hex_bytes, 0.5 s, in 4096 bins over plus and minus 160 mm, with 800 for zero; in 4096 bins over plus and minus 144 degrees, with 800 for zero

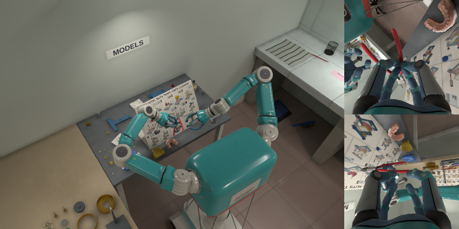R 119 1242 973, -76 65 -8, -36 -52 -77, 32, tips 0 -23 123, 22 0 123, 0 23 123, -23 0 123. L 33 1297 1017, 76 65 9, -60 74 -32, 5, tips 0 8 121, 11 0 122, 0 -11 123, -9 0 122. Base. Camera 1474, 1 77 64, 100 -2 0

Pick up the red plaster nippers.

81284596181D80A7F7BF9800800800800800800800800800800800800800800800800800800FFF800800800800800800800800800800800800800800800
